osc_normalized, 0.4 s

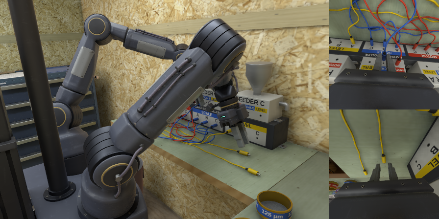R 508 -246 827, 6 -41 -91, 99 14 0, 22. L 560 6 906, 42 0 -91, -2 100 0, 11. Base. Camera -126 -678 1180, 56 77 -30, 80 -60 -5

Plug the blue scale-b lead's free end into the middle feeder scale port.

[0.003, 0.002, 0.000, 0.000, 0.000, 0.000, 0.60, 0.011, 0.004, 0.002, 0.000, 0.000, 0.000, 1.00, 0.000, 0.000, 0.000]
